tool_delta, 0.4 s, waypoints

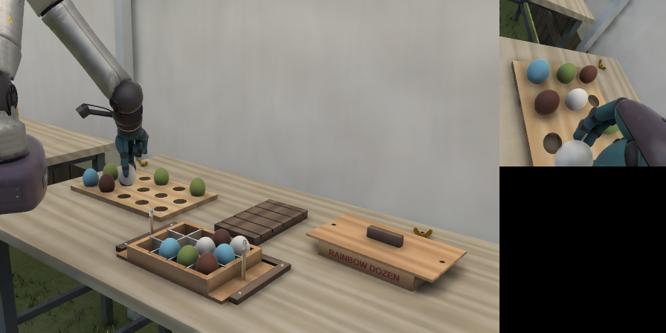R -307 412 1291, 0 100 0, -14 0 99, 38, tips 15 19 124, 24 71 125, 7 72 125, -9 40 58, -21 39 53. Base. Camera 515, 1 29 96, 100 -3 0

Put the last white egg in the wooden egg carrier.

R458381469501503500485t501512498i500494499m500495498r499502498l500501499
